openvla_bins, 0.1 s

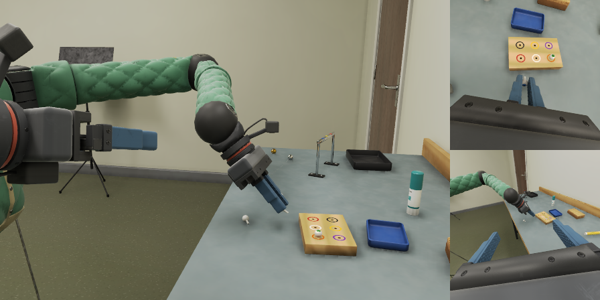R -137 -9 481, 51 3 86, 86 -1 -51, 110. L 111 108 827, 62 79 -1, -33 25 -91, 12. Camera 359, 0 -97 -25

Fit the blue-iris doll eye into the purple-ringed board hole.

128 128 128 128 128 128 255 133 127 123 135 130 140 20
